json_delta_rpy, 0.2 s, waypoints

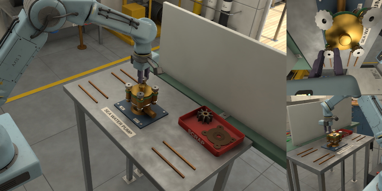R 605 -127 119, 0 0 -100, -98 -18 0, 25. Base. Camera 31 -811 717, 52 60 -60, 78 -63 4

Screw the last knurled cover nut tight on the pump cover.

{"arm": {"position": {"x": 0.3, "y": 6.1, "z": -1.0}, "rotation": {"roll": 0.0, "pitch": 0.0, "yaw": -26.5}, "grip": 0.21}, "base": {"forward": 0.1, "left": 0.0, "turn_left": 0.0}}
